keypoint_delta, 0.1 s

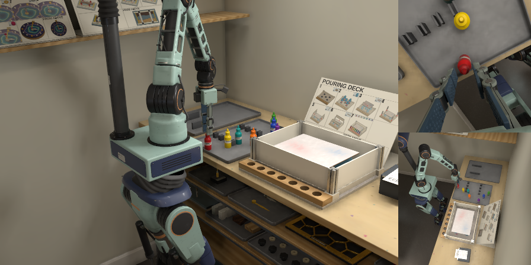R 8 686 1768, 0 100 0, 37 0 -93, 32. Base. Camera 1647, -1 37 93, 100 4 0

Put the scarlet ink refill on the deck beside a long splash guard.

R500515500501501500501501500 B500500500
